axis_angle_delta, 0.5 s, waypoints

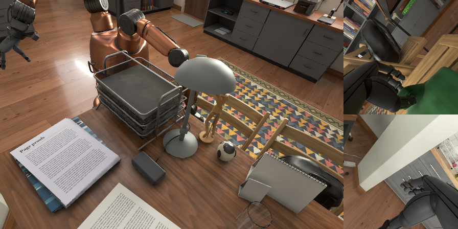R 598 69 894, 0 0 -100, 100 0 0, 81, tips 13 -10 103, 18 89 104, 3 90 105, -11 90 102. L 5 810 522, -1 34 -94, 4 -94 -34, 25, tips 13 -18 105, 17 -67 106, 4 -45 107, -10 -53 102. Camera 733 1039 1414, -58 -41 -70, -67 73 12

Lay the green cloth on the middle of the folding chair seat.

right position: 0.0 0.0 0.0
left position: -0.1 1.4 -2.5; rotation: 0.98 0.14 0.15 0.2; gripper: 1.0; thumb: -0.3 -1.9 -0.5; middle: 0.1 1.8 -1.1; ring: 0.0 0.0 0.0
